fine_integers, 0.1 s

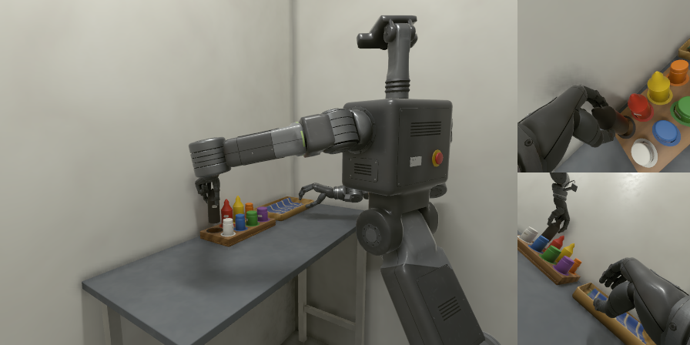R 493 -85 92, 55 54 -64, 45 45 77, 31, tips 15 24 124, 21 70 125, 4 70 125, -12 71 122, -28 73 109. L 545 341 152, 0 -7 -100, -99 -10 1, 41, tips 15 -18 124, 24 -75 125, 6 -73 125, -10 -42 56, -22 -42 51. Base. Camera -572 827 448, 84 -53 -16, -54 -84 -3
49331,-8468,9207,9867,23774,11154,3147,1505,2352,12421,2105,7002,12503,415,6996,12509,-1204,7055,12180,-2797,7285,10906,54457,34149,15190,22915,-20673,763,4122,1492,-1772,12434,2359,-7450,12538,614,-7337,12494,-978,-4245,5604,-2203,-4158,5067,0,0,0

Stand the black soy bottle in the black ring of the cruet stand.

49297,-8468,9215,9856,23767,11144,3117,1521,2341,12421,2105,6973,12517,409,7077,12515,-1209,7090,12185,-2789,7269,10905,54460,34031,13956,22751,-20833,747,2620,1580,-2905,12274,2283,-6782,12438,613,-6897,12388,-987,-4261,5591,-2140,-4079,5137,-3,8,1
